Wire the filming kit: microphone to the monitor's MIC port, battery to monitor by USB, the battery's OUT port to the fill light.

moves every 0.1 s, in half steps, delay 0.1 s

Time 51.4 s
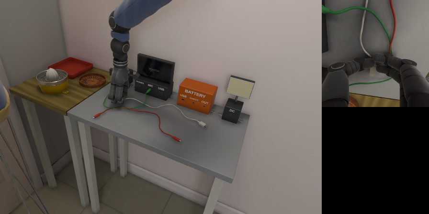C534 R469648475500600500471500404000t500487658i515503659m485513660e529496414

R498474501
hold
hold
hold
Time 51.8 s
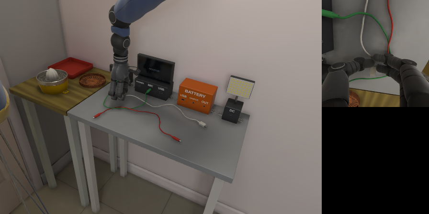C534 R469644475500600500471500404000t500487659i515503659m485513661e530493413

hold
R501488494499504498500
R507478489499510498500
R516468480500518500500
R522464472502526499500
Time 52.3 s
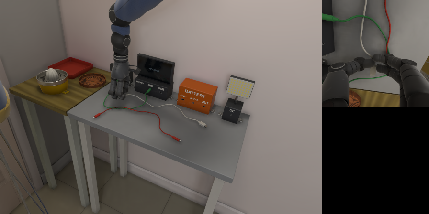C534 R470641473500600500466500406000t500487659i515503659m485513661e533491410

R526468470502530499500
R527476471502534499500t500509495i500495497m500491496e533490465
R523486473500536500500t500510494i500493496m500490495
R522494474500536500500t500512493i500492495m500488494
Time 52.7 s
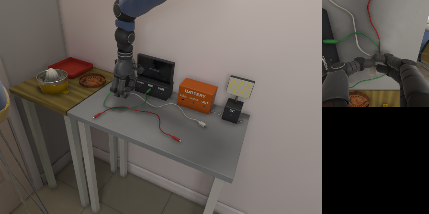C534 R477635467501600502444502417000t500487659i515503659m485513661e540488402

R522500474502534499500t500513491i500491494m500487493
R523498476501534497500t500515490i500490493m500485492
R522498474499536498500t500514491i500490494m500486493
R519498474501536497500t500511493i500492495m500488494
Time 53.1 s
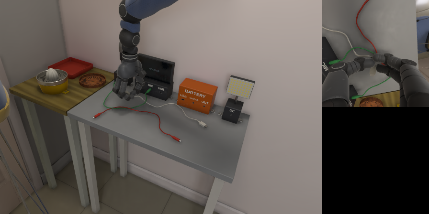C534 R482635461502600502424503435000t500487658i515502659m485513661e546491396

R522498474501534497500t500513492i500491495m500487493e522508472
R523498476502534499500t500515490i500490493m500485492e521504473
R523498483502536499500t500514491i500490494m500486493
R522498493499536498500t500511493i500493495m500489494
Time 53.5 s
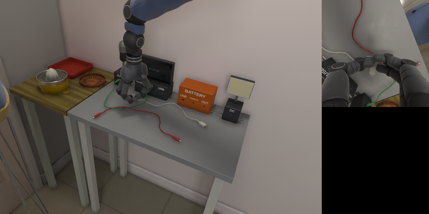C534 R487635456503600503410504458000t500487659i515502659m485513661e550492389

R524496508499534498500t500508495i500495497m500491495
R526498519501534497500m500491496
R525498525501536497500
R524498527501536497500
